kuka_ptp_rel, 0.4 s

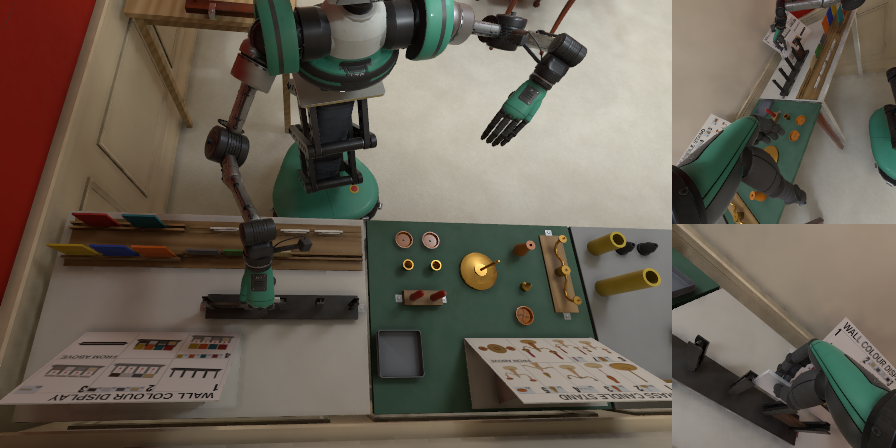R joints 47 35 -16 84 25 -81 21, 633 -360 161, 3 -4 -100, 97 -23 4, 1, tips 15 37 124, 24 53 125, 7 53 125, -10 43 55, -22 42 51. L joints -9 72 46 123 109 -92 -25, 347 333 308, 0 -1 -100, -58 81 -1, 90, tips 15 6 125, 21 -99 125, 4 -99 125, -12 -100 122, -28 -100 105. Torso joints 269. Base. Camera 788 -321 1083, -31 18 -93, 26 96 10

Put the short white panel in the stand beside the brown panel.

R: PTP_REL {A1 -2.18, A2 0.31, A3 0.20, A4 1.36, A5 -0.77, A6 1.80, A7 0.80}
R: GRIP(0.5)
L: GRIP(90.1)
